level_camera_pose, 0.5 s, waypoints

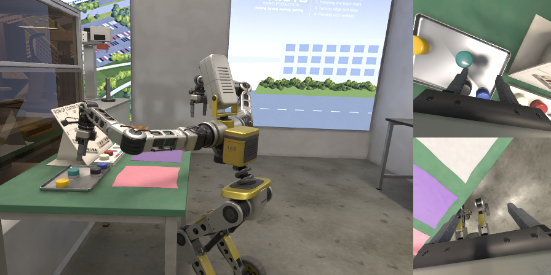R -38 256 1770, 0 100 0, 59 0 81, 110. L -528 376 1207, -19 98 -3, -17 0 99, 62. Base. Camera 460, 1 22 98, 100 -5 0
R490564692500600500559500581110 L368594552481598497483500599062 B500500500

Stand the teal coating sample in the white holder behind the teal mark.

L366594538481598495473500596062
